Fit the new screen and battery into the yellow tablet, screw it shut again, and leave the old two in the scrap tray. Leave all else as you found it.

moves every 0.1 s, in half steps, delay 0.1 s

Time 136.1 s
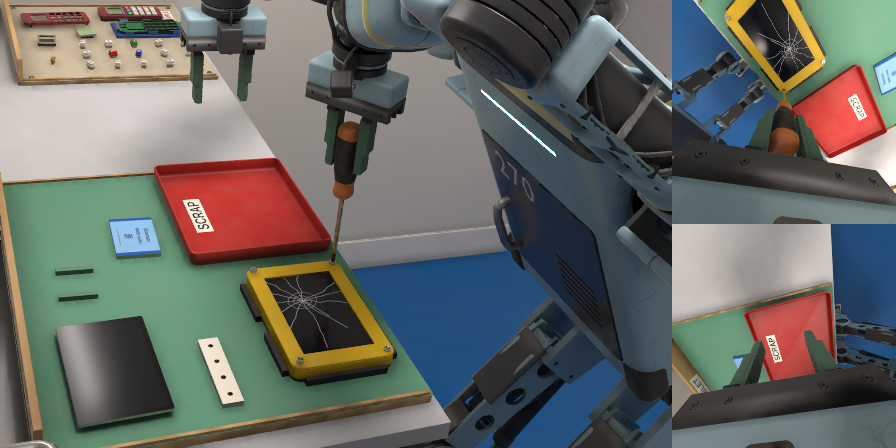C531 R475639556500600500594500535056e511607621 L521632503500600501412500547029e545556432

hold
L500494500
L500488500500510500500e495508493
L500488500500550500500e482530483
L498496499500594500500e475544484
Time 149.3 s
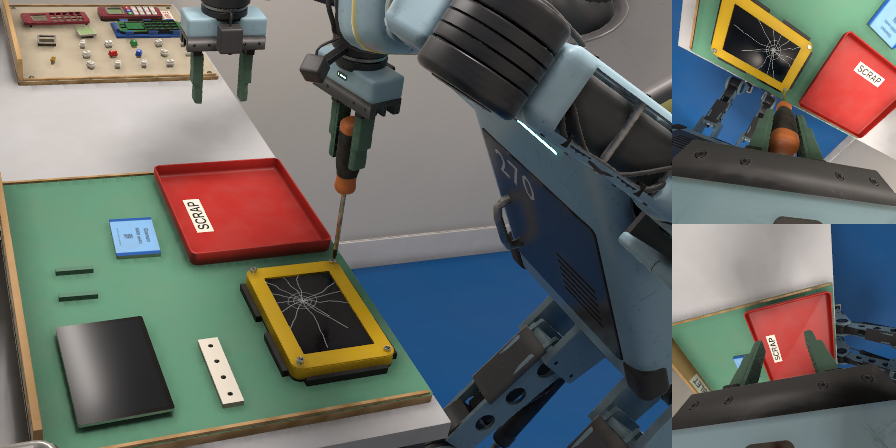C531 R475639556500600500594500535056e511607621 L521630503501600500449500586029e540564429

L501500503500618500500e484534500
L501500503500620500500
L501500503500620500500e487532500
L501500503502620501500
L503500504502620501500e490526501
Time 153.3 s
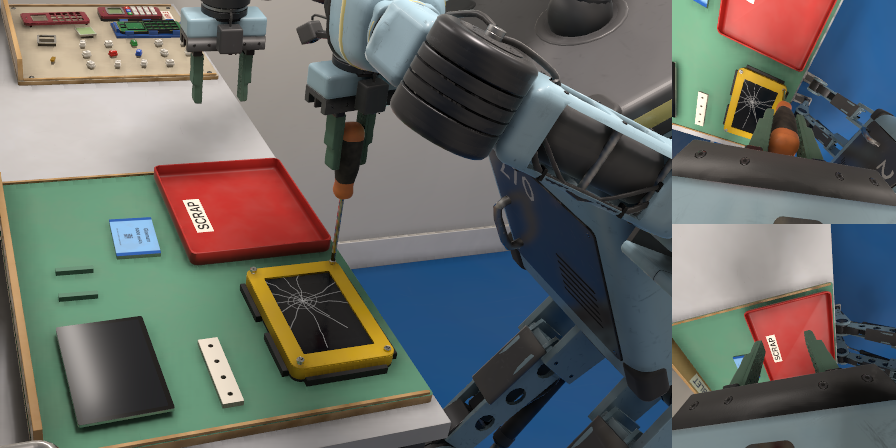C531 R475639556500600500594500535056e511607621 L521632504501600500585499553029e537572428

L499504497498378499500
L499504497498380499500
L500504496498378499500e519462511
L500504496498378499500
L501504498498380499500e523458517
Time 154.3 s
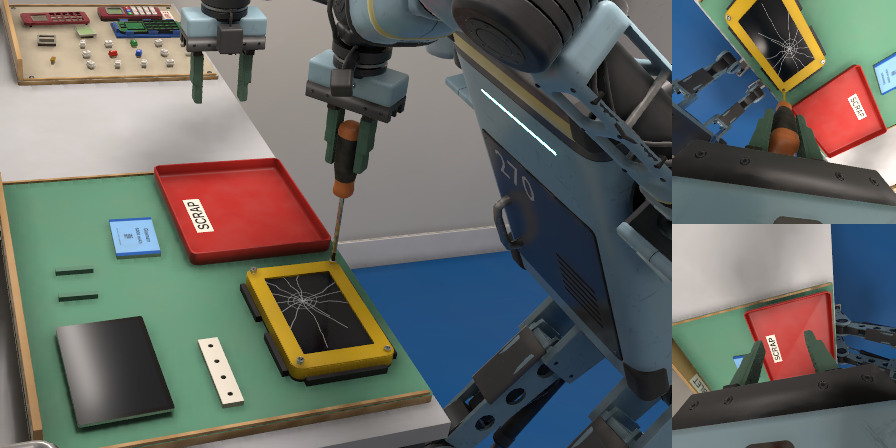C531 R475639556500600500594500535056e511607621 L521632503500600501412500547029e547553433

L498504499500500500500
hold
Le492512493
L500504500e484524487
Le481530485
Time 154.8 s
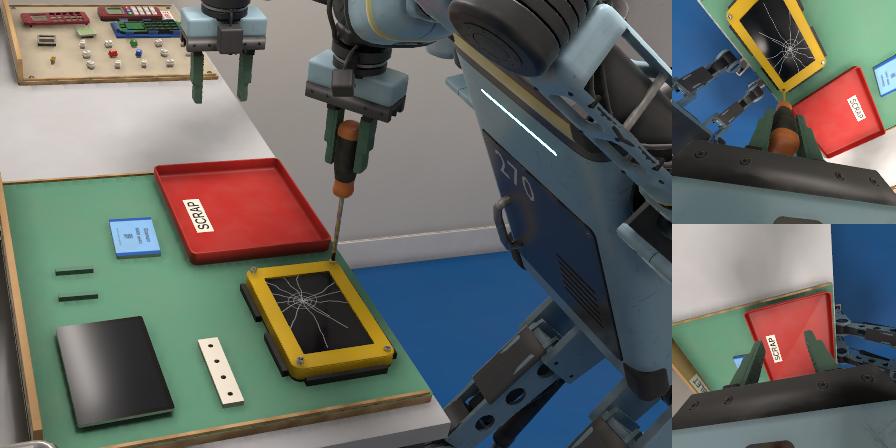C531 R475639556500600500594500535056e511607621 L521632503501600501412500547029e546554433

L500498500
L500490500500502500500
L500488500500536500500
L500494500500584500500
L497498501500612500500
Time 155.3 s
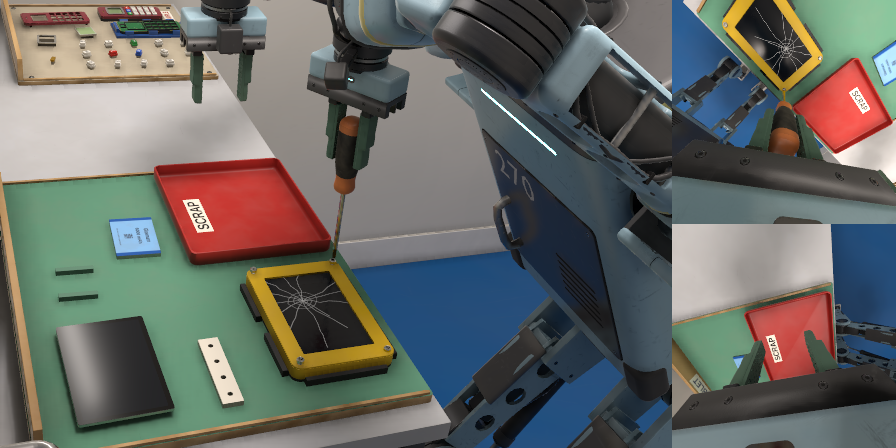C531 R475639556500600500594500535056e511607621 L521630503501600501423500563029e543558430

L497500501502618501500e480538491
L499500502502620501500
L501500503500620500500
L501500503500620500500e485534499
L501500503502620501500
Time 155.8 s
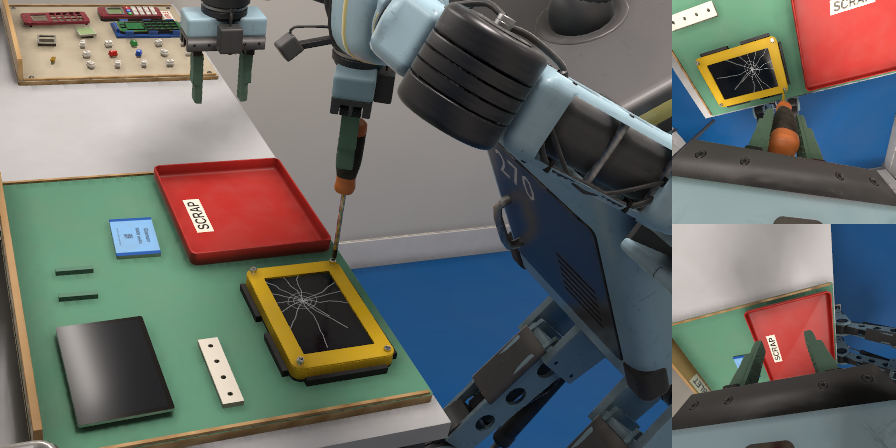C531 R475639556500600500594500535056e511607621 L521630504501600500522500598029e538569428

L501500503502618501500e489528499
L501502503500620500500
L501500503499616502500e491526500
L502500501502608501500e497508501
L502500501500608500500
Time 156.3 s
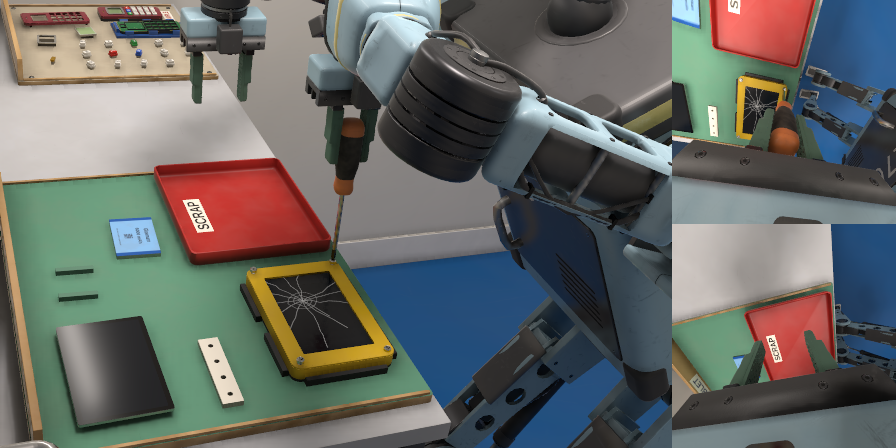C531 R475639556500600500594500535056e511607621 L521630504500600499597500525029e535578428

L502500501500614500500e494520499
L502500501500618500500
L502500501502620501500e494522499
L503500499502620501500
L501500498502620501500
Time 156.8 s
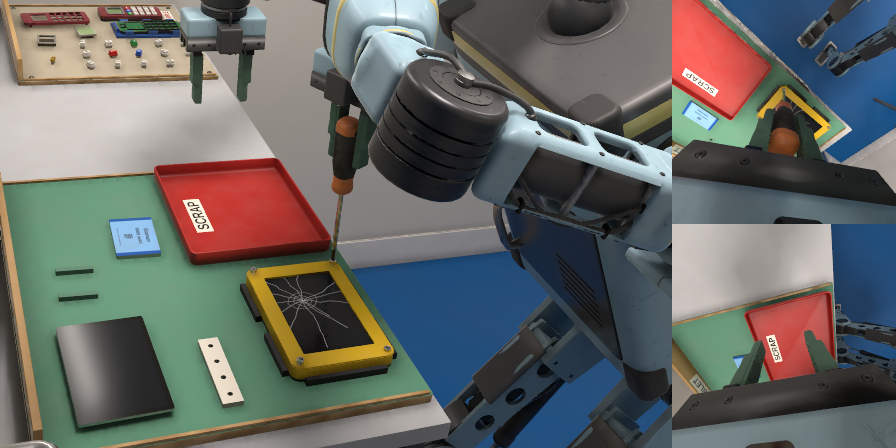C531 R475639556500600500594500535056e511607621 L521630504499600500568500427029e533582428

L501500498500620500500e496520500
L500500500500620500500
L503500499500620500500
L501500498502622501500e496520498
L500500500502598501500
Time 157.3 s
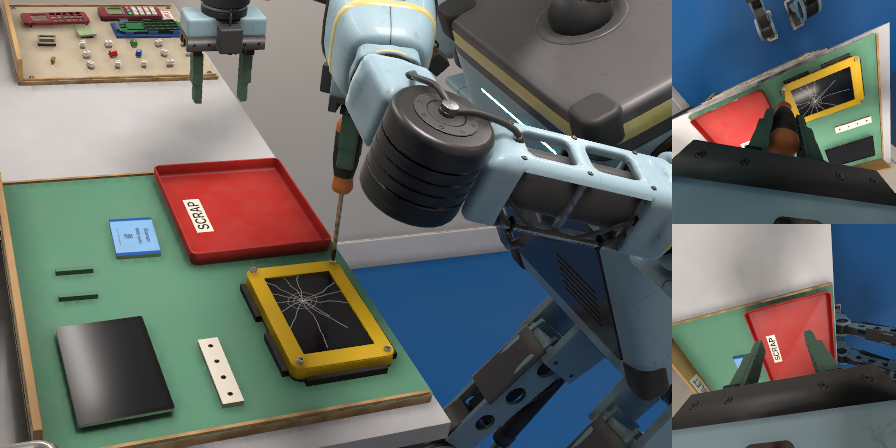C531 R475639556500600500594500535056e511607621 L522630504499600500463500407029e532589428

L500500500500550500500
hold
hold
L500508500500500500500
L500514500500492500500e501496498
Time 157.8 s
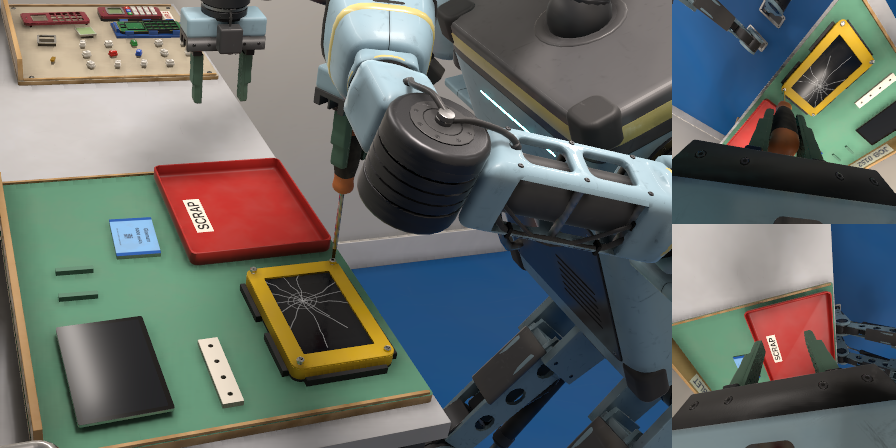C531 R475639556500600500594500535056e511607621 L522630504499600500434500424029e531591428

L500512500500450500500e506468494
L502508501500406500500e509460496
L501508503500384500500e507468499
L499506502500378500500e505476503
L499506502500378500500
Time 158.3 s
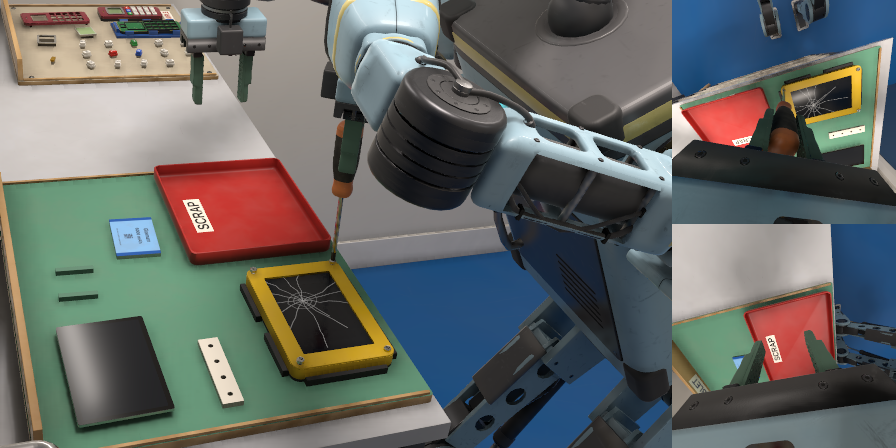C531 R475639556500600500594500535056e511607621 L522632504499600500497500400029e533584427

L497506501500380500500e506478501
L497506501498384499500
L498506499498390499500e502494501
L498506499498390499500
L498506499498384499500e506480501
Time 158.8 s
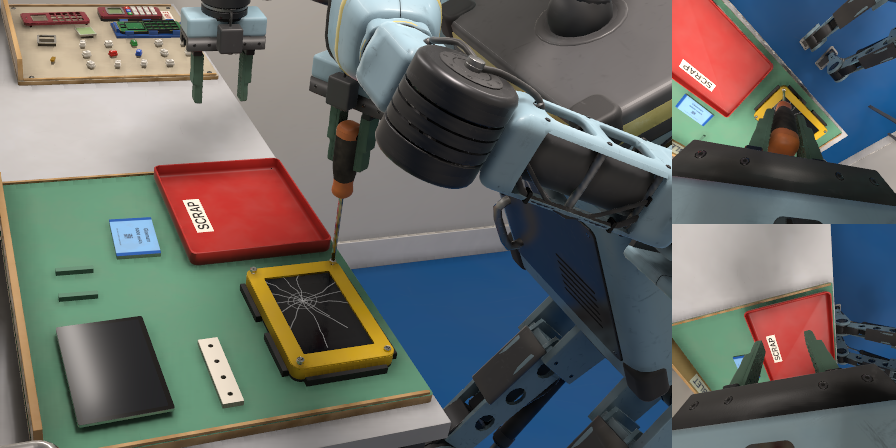C531 R475639556500600500594500535056e511607621 L521632504499600500586500449029e534579428

L498506499498380499500
L499506497498378499500e511470501
L499506497498378499500
L499506497498378499500e513466505
L499504497498380499500
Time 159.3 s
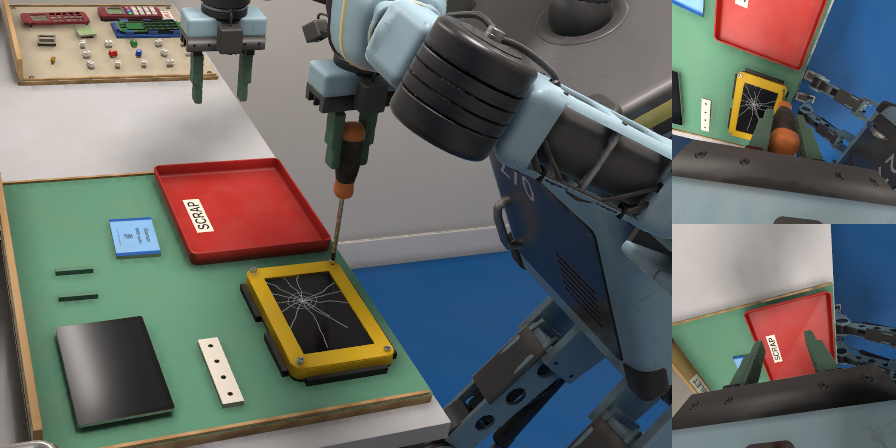C531 R475639556500600500594500535056e511607621 L521632504500600500583500555029e536572428

L499504497498380499500e515466506
L500504496499378497500
L500504496499378497500e518464510
L501504498498378499500
L503504499498378499500e523458517
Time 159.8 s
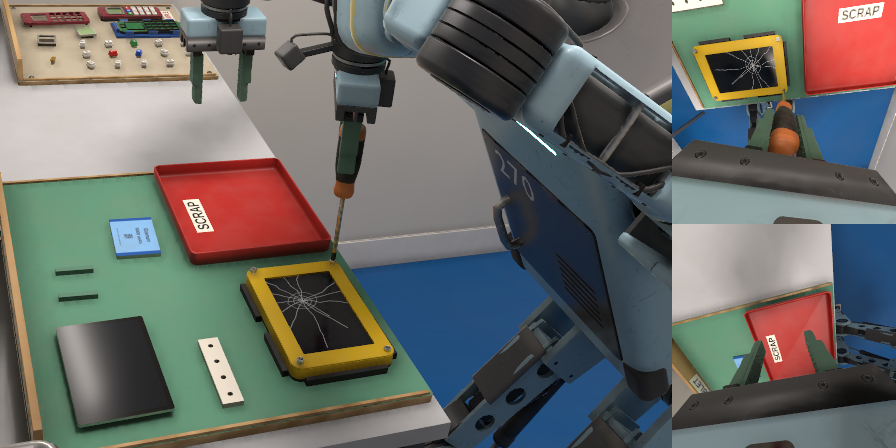C531 R475639556500600500594500535056e511607621 L521632503501600501487499599029e541563429

L503504499498384499500
L501504498498392499500e524462518
L501504498500414500500e515478510
L501504498500452500500
hold
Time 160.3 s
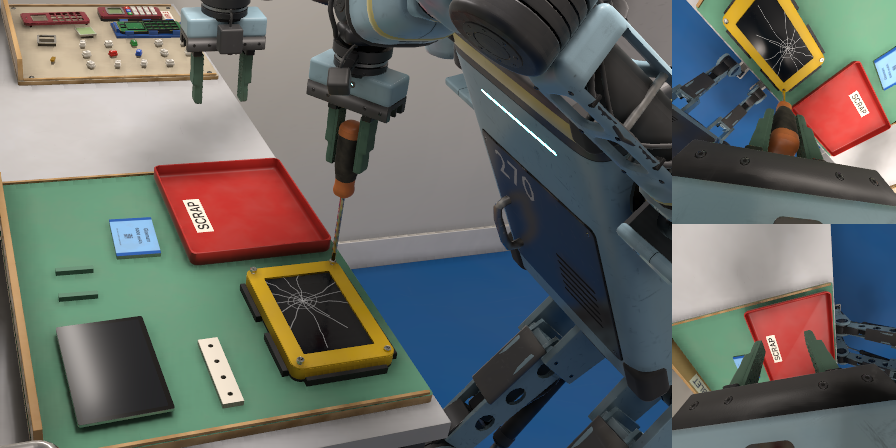C531 R475639556500600500594500535056e511607621 L521632503500600501413500549029e546554433

hold
hold
L500502500500490500500e495508497
L500500500500480500500e492512493
L500496500500476500500
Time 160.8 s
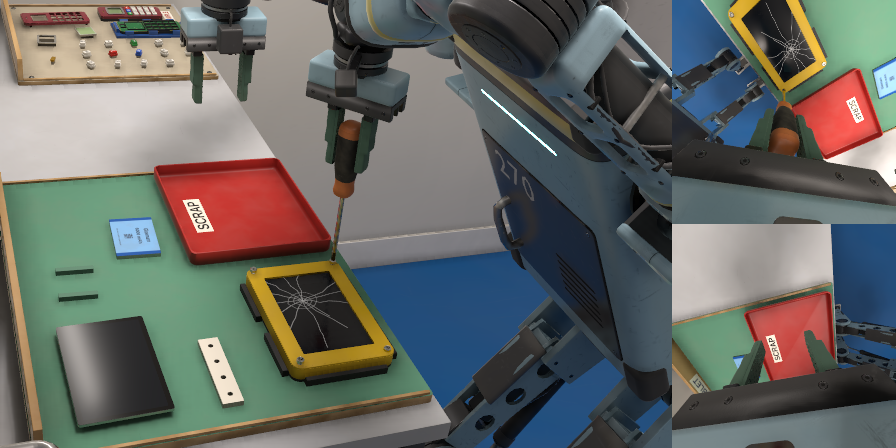C531 R475639556500600500594500535056e511607621 L521632503500600501409500542029e546554433

L500490500500474500500e496506495
L500484500498474499500e493512492
L500482500e487522486
L500486496500532500500e482534479
L502490492502582501500e481538476
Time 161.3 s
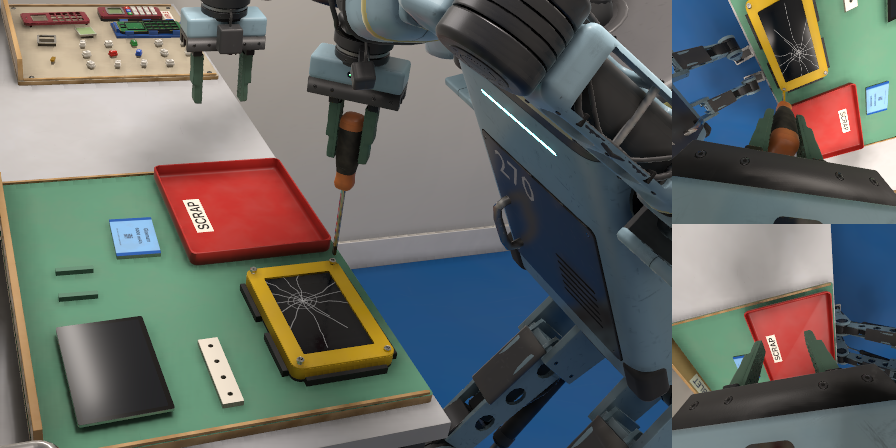C531 R475639556500600500594500535056e511607621 L521628503500600501404500528029e544557430

L506496485500606500500e483538473
L509500480500612500500e486536472
L510502474500612500500e491532466
L513500468500610500500e495530463
L516500463500610500500e496534461
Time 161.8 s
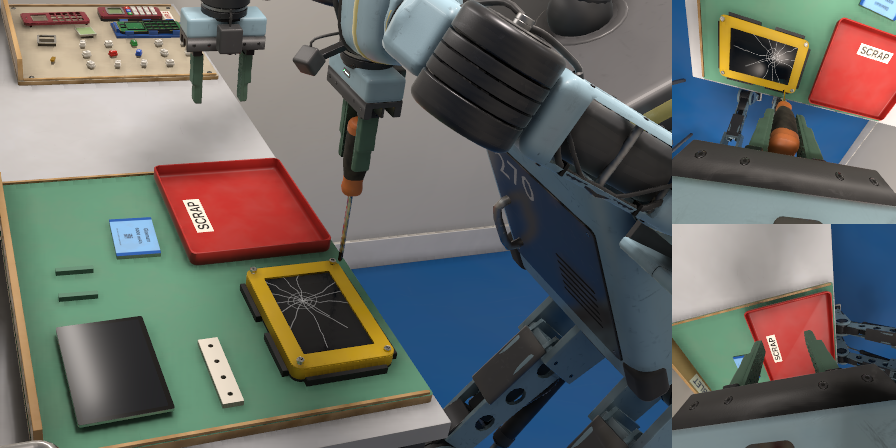C531 R475639556500600500594500535056e511607621 L523628498500600500461500592029e540567423

L518502459500612500500e499536456
L519502458500610500500e503530456
L519500458500608500500e510518457
L519500456500608500500e512518457
L520500454500608500500e511528454
